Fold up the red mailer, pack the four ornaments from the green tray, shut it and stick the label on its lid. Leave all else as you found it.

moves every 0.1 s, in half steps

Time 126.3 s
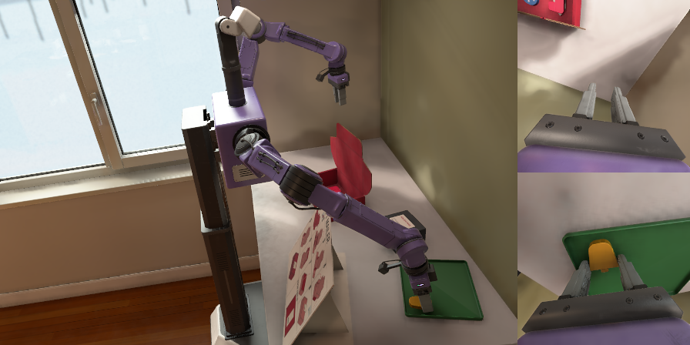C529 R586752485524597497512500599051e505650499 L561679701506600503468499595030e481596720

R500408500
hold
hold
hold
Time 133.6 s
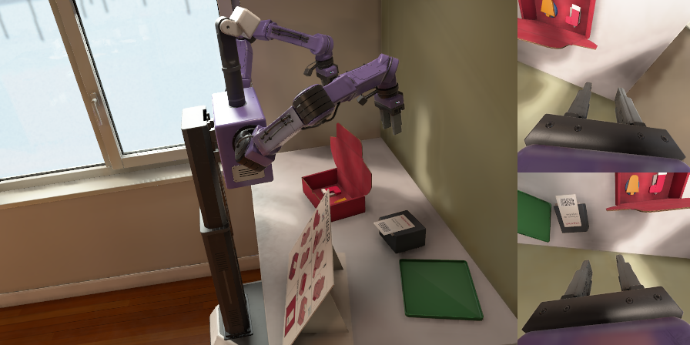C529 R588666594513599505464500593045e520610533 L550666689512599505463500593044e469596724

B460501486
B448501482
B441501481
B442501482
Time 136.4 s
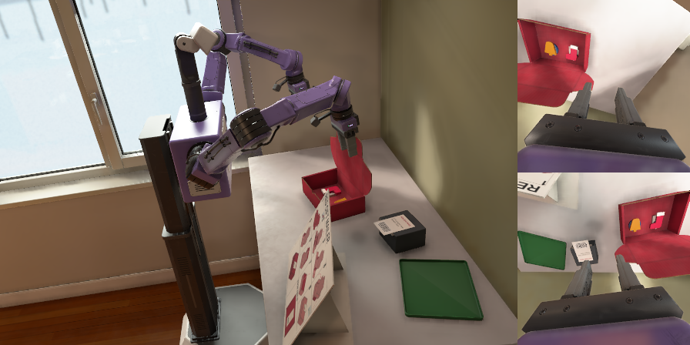C529 R550675579513599504471500596045e477618524 L520675677513599504471500596044e443603719

R500564500e502562499 L500566500e501560502
R500560500e500560500 L500560500e500560500
R500560500e500560500 L500558500e500560500
R500560500e500560500 L500558500e500560500
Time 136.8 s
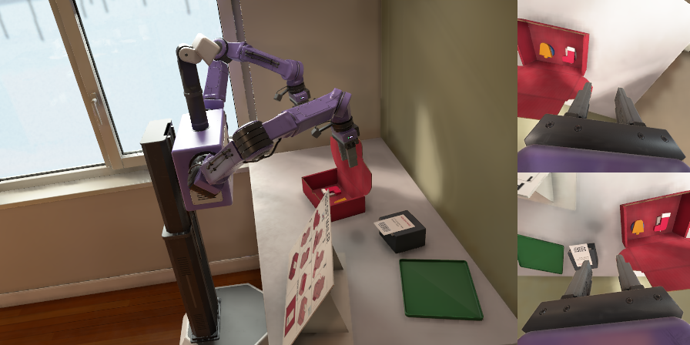C529 R550684579513599504471500596045e477627524 L520684677513599504471500596044e443612719

R500558500e500560500 L500558500e500560500
R500558500e500560500 L500558500e500560500
R500558500e500560500 L500558500e500560500
R500558500e500560500 L500558500e500560500
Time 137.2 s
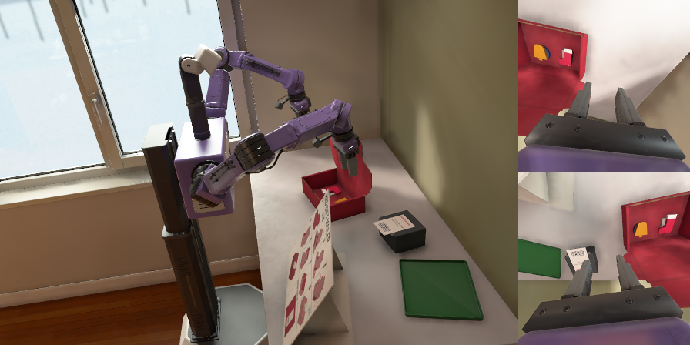C529 R550693579513599504471500596045e477636524 L520693677513599504471500596044e443621719

R500558500e500560500 L500558500e500560500
R500556500e498558501 L500556500e499560498
R500548500e497556502 L500548500e496558498
R500532500e497542502 L500532500e496544498
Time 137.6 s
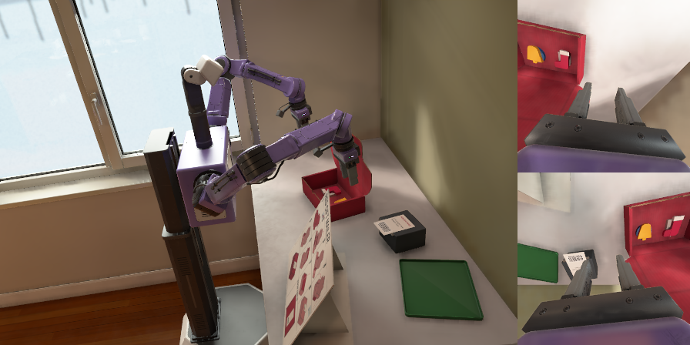C529 R550701579513599504471500596045e477645524 L520701677513599504471500596044e443630719

hold
hold
hold
hold
R513484498508464497500 L511486509495536493500e509546562
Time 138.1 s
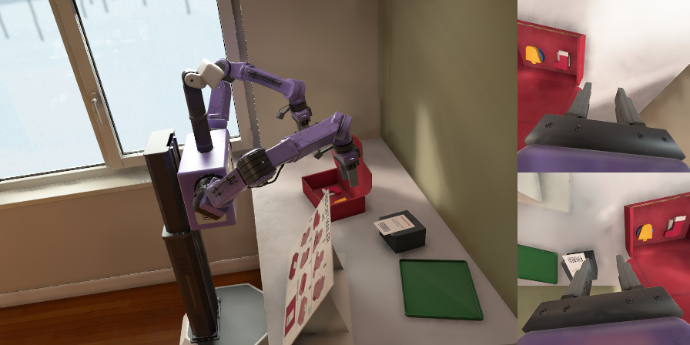C529 R550702579513599504471500596045e477648525 L520702677513599504471500596044e443633719

R529466497516428491500 L524468520491574484500e519596614
R544450496524396488500 L535452529487606478500e528640644
R550446499527382486500 L542446539484618474500e525642626
R553452502527378486500 L546450538485620472500e523622589
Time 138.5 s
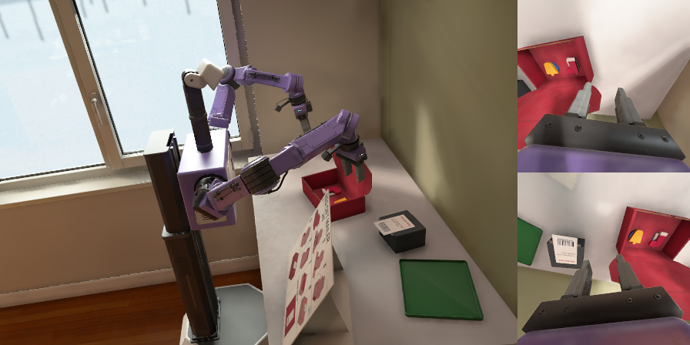C529 R555696579513597519435494575045e480654521 L524697680520597491514506599044e446649736

R553462507528376485500 L552458532485622472500
R558480523528376485500 L563478517485622472500
R560500541528378485500 L576498503485622472500
R564524560527384486500 L587524488486616473500
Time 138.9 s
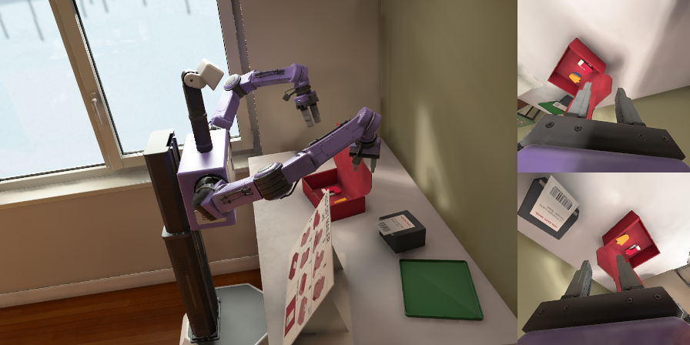C529 R563691581501593537402493520045e489661527 L532692683521593469571507570044e451661742

R561540570525396487500 L589538481487606475500
R545538557518424490500 L568536482490576482500
hold
hold
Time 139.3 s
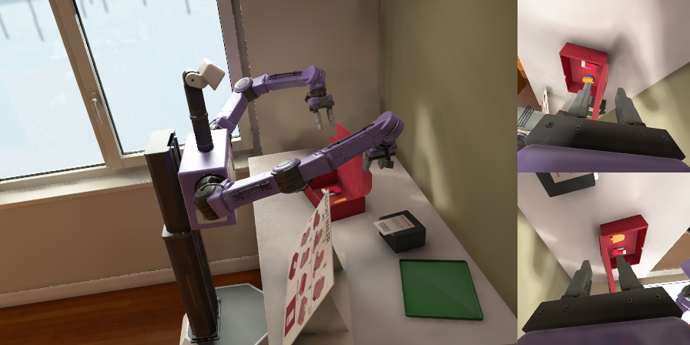C529 R571697590486589544403498474045e499669545 L544697681512589456595502531044e461664739

L501500494499506496500
R497498500502500499500
hold
hold
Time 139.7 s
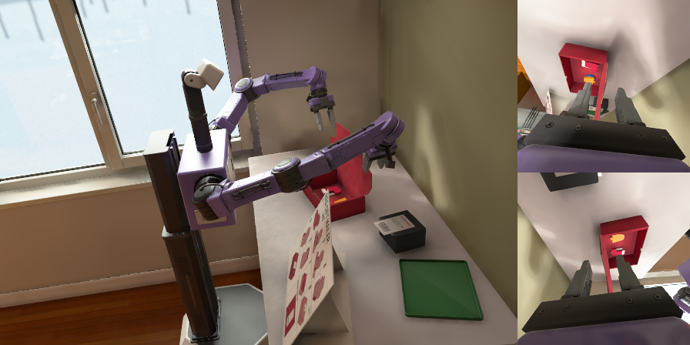C529 R571697590486588545404499472045e500669546 L544697681513588455596501528044e462664739

hold
hold
hold
R499498498 L498498501
